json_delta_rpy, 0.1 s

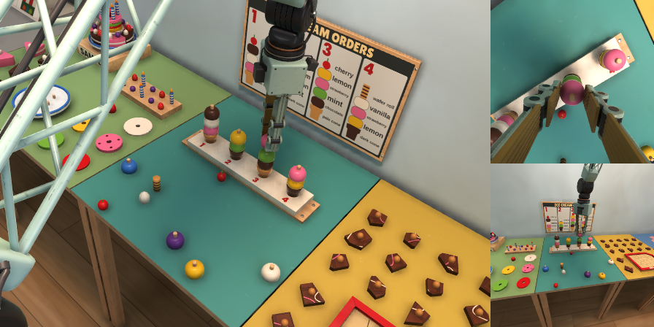R 829 195 161, 0 0 -100, -64 -76 0, 42. Camera 62 -288 883, 60 43 -67, 64 -76 9

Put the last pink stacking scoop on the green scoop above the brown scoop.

{"arm": {"position": {"x": -0.4, "y": 0.1, "z": -3.0}, "grip": 0.18}}
